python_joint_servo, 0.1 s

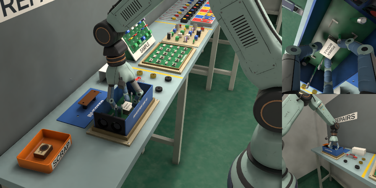R joints 4 18 104 0 58 -5, 406 -32 46, -20 0 -98, 98 1 -20, 43, tips 0 -25 145, 29 14 146, -29 13 146. Torso joints 148. Base. Camera 48 700 613, 33 -77 -54, -92 -39 0
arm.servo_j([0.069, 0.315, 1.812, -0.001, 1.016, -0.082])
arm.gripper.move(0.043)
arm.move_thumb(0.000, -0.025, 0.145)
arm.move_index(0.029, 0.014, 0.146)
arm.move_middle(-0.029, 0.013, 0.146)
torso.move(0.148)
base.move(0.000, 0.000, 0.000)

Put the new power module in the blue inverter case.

arm.servo_j([0.069, 0.317, 1.815, -0.001, 1.010, -0.082])
arm.gripper.move(0.028)
arm.move_thumb(0.000, -0.026, 0.145)
arm.move_index(0.021, 0.012, 0.144)
arm.move_middle(-0.020, 0.012, 0.144)
